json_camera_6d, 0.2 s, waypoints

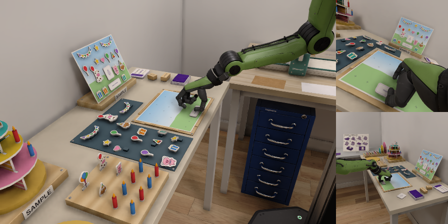R 79 -6 1026, -16 93 32, -92 -26 29, 15, tips 17 25 107, 17 68 108, 6 43 74, -10 40 66. Base. Camera 522, -1 -86 -51
{"arm": {"position": [0.079, -0.006, 1.026], "rotation": [-0.350, 0.249, -0.903, -0.922, -0.261, 0.285], "gripper": 0.015, "thumb": [0.017, 0.025, 0.107], "index": [0.017, 0.068, 0.108], "middle": [0.006, 0.043, 0.074], "ring": [-0.010, 0.040, 0.066]}, "base": [0.000, 0.000, 0.000]}

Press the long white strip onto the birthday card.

{"arm": {"position": [0.079, -0.019, 1.020], "rotation": [-0.339, 0.255, -0.905, -0.925, -0.266, 0.272], "gripper": 0.016, "thumb": [0.016, 0.025, 0.107], "index": [0.017, 0.069, 0.108], "middle": [0.006, 0.044, 0.073], "ring": [-0.010, 0.040, 0.065]}, "base": [0.000, 0.000, 0.000]}
